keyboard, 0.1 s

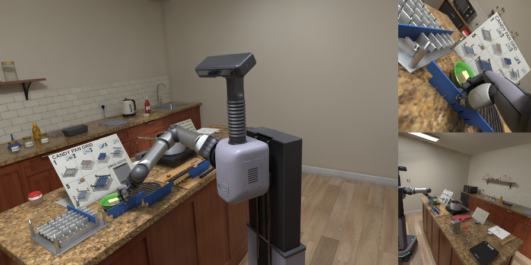R -390 601 1128, -11 99 8, -80 -14 58, 0, tips 13 32 104, 19 44 105, 6 43 105, -8 34 55. Base. Camera 657, -2 26 97, 100 8 0

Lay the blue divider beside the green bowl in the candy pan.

> thumb 0 2 -2 index 0 -1 -1 middle 0 -1 -1 ring 0 0 -1
